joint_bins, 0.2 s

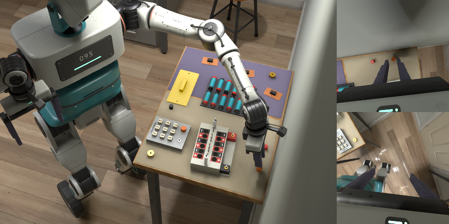R joints 128 63 -84 131 -49 107 -105, 259 -240 293, 0 0 -100, 0 -100 0, 128. L joints 97 29 -116 50 100 -70 54, 659 337 66, 17 12 -98, 56 -83 0, 30. Torso joints 348. Base. Camera 1114 -363 1384, -49 35 -80, 59 80 -2

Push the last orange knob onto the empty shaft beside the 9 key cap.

128 128 128 128 128 128 128 255 124 125 129 121 129 129 124 59 128 128 128 128
